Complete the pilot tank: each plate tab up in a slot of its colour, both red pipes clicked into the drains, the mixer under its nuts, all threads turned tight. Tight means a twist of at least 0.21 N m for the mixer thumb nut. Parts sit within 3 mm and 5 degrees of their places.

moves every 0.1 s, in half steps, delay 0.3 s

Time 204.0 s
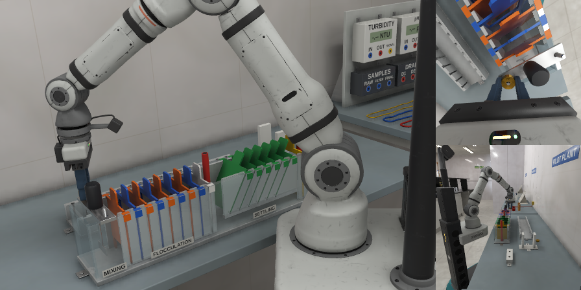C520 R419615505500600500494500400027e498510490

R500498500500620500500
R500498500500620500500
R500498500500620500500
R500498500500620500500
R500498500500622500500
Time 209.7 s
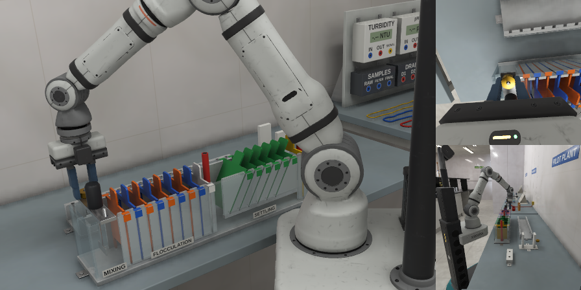C520 R419615504500600500594500535027e498509490

R500500500500618500500
R500500500500620500500
R500500500500620500500
R500500500500620500500
R500498500501618499500
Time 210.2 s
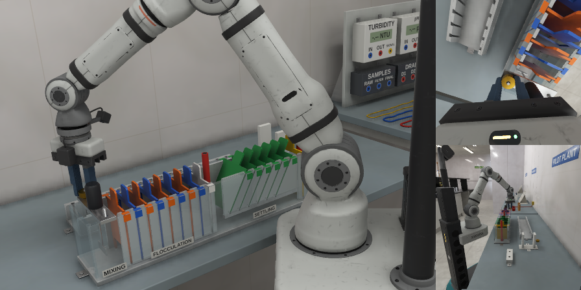C520 R419615505500600500578500437027e498510490

R500498500501618499500
R500498500500620500500
R500498500500620500500
R500498500500620500500
R500498500500620500500
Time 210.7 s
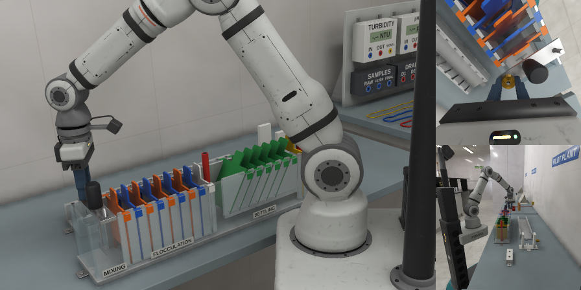C520 R419615505500600500486500401027e498510490

R500498500500620500500
R500498500501618499500
R500498500501618499500
R500498500500620500500
R500498500500620500500
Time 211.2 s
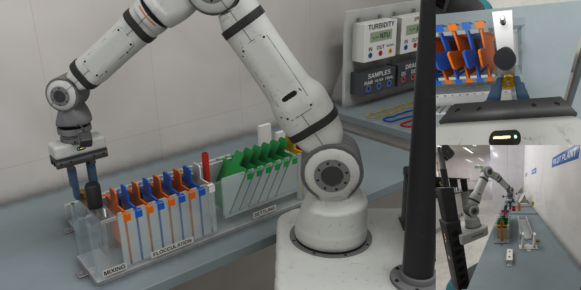C520 R419615505499600500407499463027e498509490

R499498499500620500500
R499498499500618500500
R499498499500594500500
R499498499500552500500
hold
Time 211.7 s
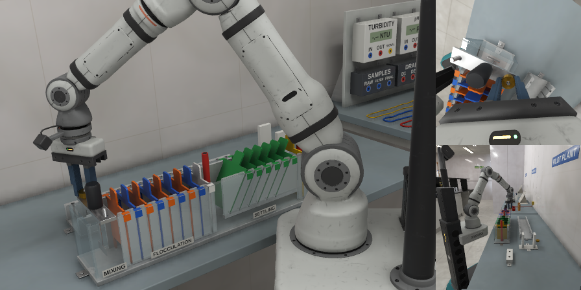C520 R419615505499600500420499560027e498509490

hold
hold
R501498501500504500510
hold
R500498500500502500500
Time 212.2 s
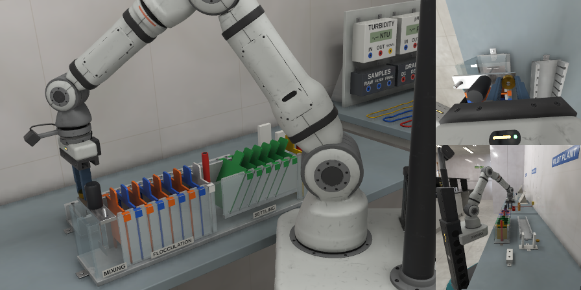C520 R419615504499600500443499582028e498510490

R500500500
R500490500
R503468500
R508446509500500500512
R519434526
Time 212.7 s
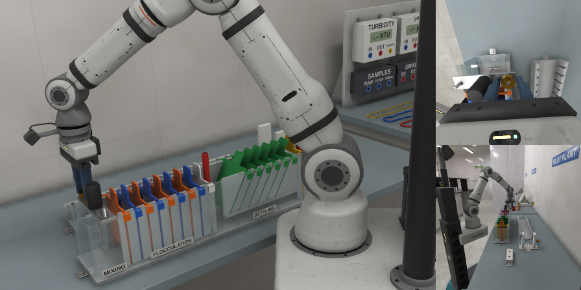C520 R419614505499600500444499583038e498509490

R533450554500502500500
R549486577
R561516594
R563528599500502500500
R565526598500504500500
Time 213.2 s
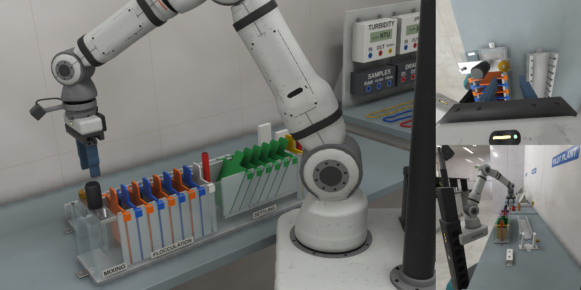C520 R425603514499600500445499583050e506505492

R563526597
R562526598501502499500
R562528598501502499500
R563526597501504499500
R563526597
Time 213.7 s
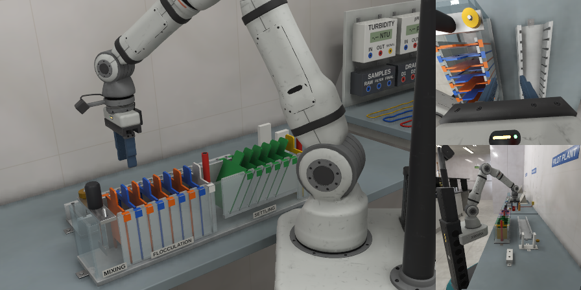C520 R441610539499600500447500585050e511504501

R563526597500502500500
R562526598500502500500
R562526598501504499500
R562526598
R563528597501502499500
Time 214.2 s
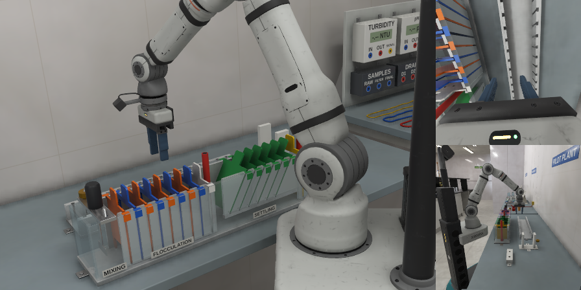C520 R457617563499600499449500586050e514507512

R563526599500502500500
R563526599500504500500
R562526598
R562528598503502500500
R563526597503502500500
